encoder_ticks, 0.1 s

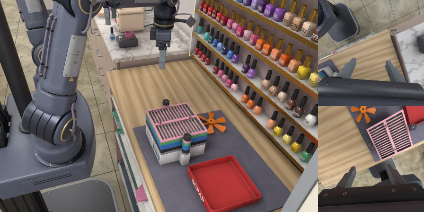R joints -47 32 -21 80 -7 80 52, 449 -25 319, 0 0 -100, -37 -93 0, 76. L joints 7 -4 -2 97 -20 84 -38, 346 358 345, 0 0 -100, 50 87 0, 74. Torso joints 531. Base. Camera 141 -803 755, 29 74 -61, 94 -34 3
1515,2408,1811,2954,1969,2961,2635,76,2126,2003,2021,3146,1818,3008,1619,74,531,0,0,2048

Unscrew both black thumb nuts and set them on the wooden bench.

1508,2388,1753,3005,1983,2921,2812,56,2074,2031,2062,3189,1816,2973,1441,56,531,0,0,2048
